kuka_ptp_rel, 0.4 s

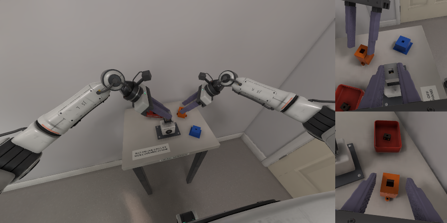R joints 65 53 -67 85 -81 59 -39, 589 -209 849, 31 56 -77, 87 -49 0, 62. L joints 67 17 -61 85 -94 71 -30, 499 -96 910, 1 -67 -74, -100 -2 0, 25. Torso joints 297. Base. Camera 150 -18 1270, 70 -16 -70, -22 -98 0

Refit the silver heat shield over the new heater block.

L: PTP_REL {A1 -0.41, A2 -0.02, A3 -0.14, A4 -0.54, A5 0.17, A6 -0.05, A7 -0.48}
L: GRIP(15.8)
